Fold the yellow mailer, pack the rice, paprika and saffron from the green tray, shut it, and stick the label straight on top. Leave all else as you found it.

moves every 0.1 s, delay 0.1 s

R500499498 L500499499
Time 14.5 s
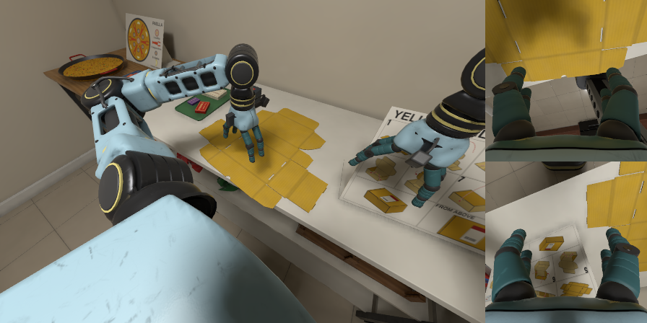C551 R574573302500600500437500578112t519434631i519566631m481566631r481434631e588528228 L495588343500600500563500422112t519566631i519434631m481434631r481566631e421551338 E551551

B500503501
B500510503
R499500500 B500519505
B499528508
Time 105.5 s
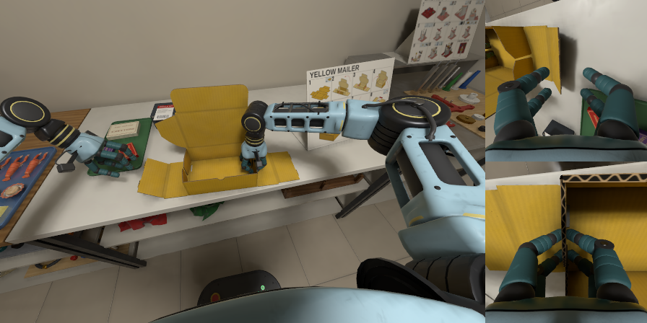C550 R504619346500600500401500486000t519492630i519506630m481508630r481494631e572548314 L399602332547588506413547488047t519532631i519468631m481468631r481532631e373561253 E490550

L497534499
L500521499
hold
Ri501489495m501487495r501513494
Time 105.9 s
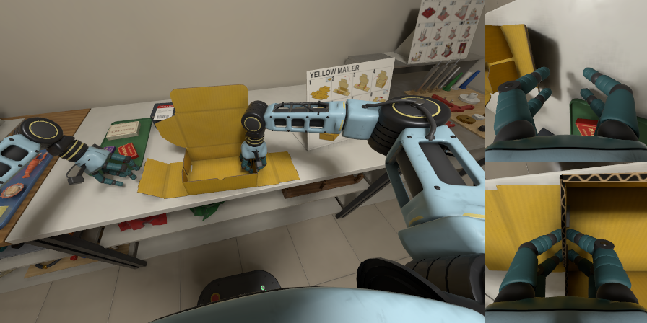C550 R504619346500600500401500486000t519492630i519506630m481508630r481494631e572548314 L397614332547588506412547488047t519532631i519468631m481468631r481532631e373565252 E490550

hold
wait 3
L502499500
hold
hold
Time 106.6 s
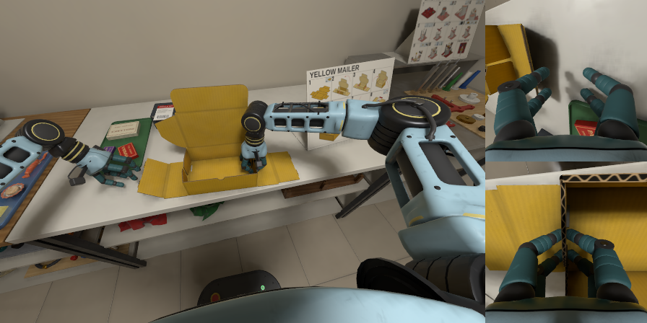C550 R504619346500600500401500486000t519492630i519506630m481508631r481494631e572548314 L397614332546588506412547488047t519532631i519468631m481468631r481532631e373565252 E490550

hold
L510501500
L520503500
R501501499 L527504500501499499500
R501500499 L529503501501499498500
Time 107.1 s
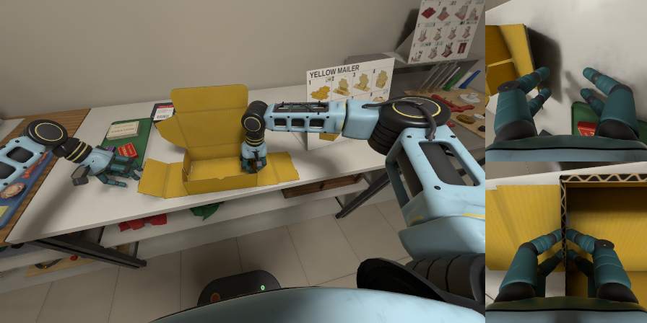C550 R504619346500600500401500486000t519492630i519506630m481508631r481494631e572548314 L399615332546589506412546488047t519532631i519468631m481468631r481532631e373565252 E490550

L528498501501499495500
R501499499 L527492502501500491500e502502504
L526487503502500486500e501501502
L524485503503500482500m500499500
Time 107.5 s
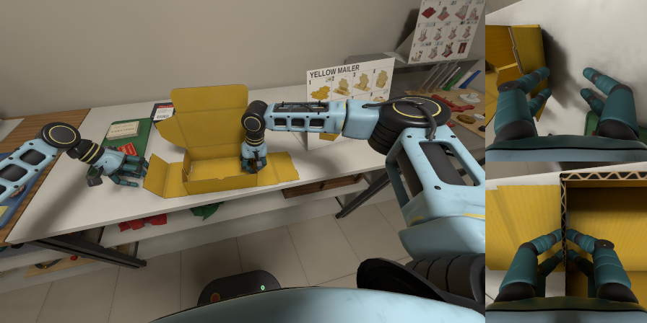C550 R504619346500600500401500486000t519492630i519506630m481508631r481494631e572548314 L409615332550586507415551488047t519532631i519469631m481469631r481532631e374566252 E490550

L523486502503500480500i500499500
L523487502503500479500
L524488503503500479500
L524490503503500480500i500498501
